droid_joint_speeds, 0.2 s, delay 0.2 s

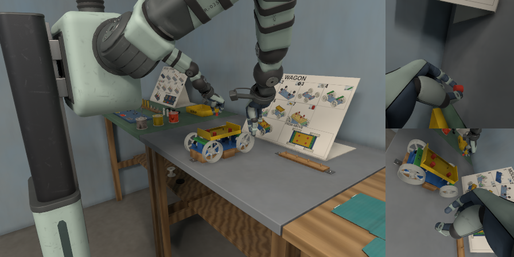R joints 141 48 12 125 7 -5 -84, 421 -199 142, 0 1 -100, 55 84 0, 13, tips 12 21 105, 13 57 105, 5 37 62, -9 34 55. L joints 103 27 34 71 22 13 -62, 670 290 73, 14 34 -93, -95 30 -4, 4, tips 13 -27 104, 13 -50 106, 5 -37 58, -9 -34 52. Torso joints 758. Base. Camera -120 -728 374, 51 81 -28, 84 -54 -4

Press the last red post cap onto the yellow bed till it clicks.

[0.00, 0.00, 0.00, 0.00, 0.00, 0.00, 0.00, 0.84, 0.000, 0.000, 0.000, 0.000, 0.000, 0.000, 0.000, 0.000, 0.000, 0.000, 0.000, 0.000, 0.27, -0.12, 0.13, 0.73, 0.34, 0.41, 0.40, 1.00, 0.000, 0.000, 0.000, 0.000, 0.000, 0.000, 0.000, 0.000, 0.000, 0.000, 0.000, 0.000, 0.000, 0.000, 0.000, 0.00]
